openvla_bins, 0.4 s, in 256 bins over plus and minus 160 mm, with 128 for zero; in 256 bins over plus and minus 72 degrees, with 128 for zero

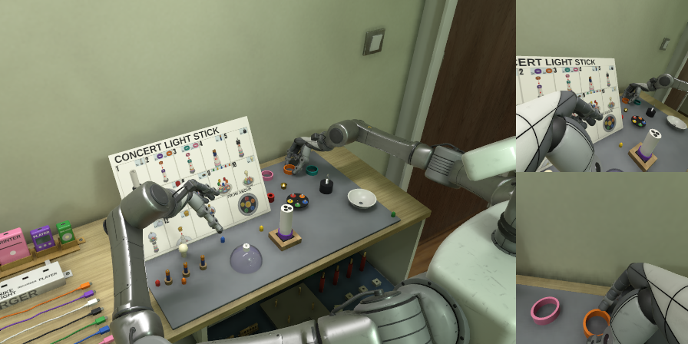R 113 -20 1654, -48 80 35, -39 -55 74, 23, tips 14 22 134, 16 75 135, 7 47 77, -11 44 69. L -102 92 1174, 67 49 56, 22 59 -78, 104, tips 9 10 133, 25 -112 135, 6 -113 135, -11 -113 131. Base. Camera 986, 3 -81 -59

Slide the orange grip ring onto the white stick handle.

125 126 91 128 126 127 19 128 130 128 128 126 127 128 128 126 128 128 124 128 128 128 128 128 128 255 128 128 128 128 128 128 128 128 128 128 128 128 128 128 128
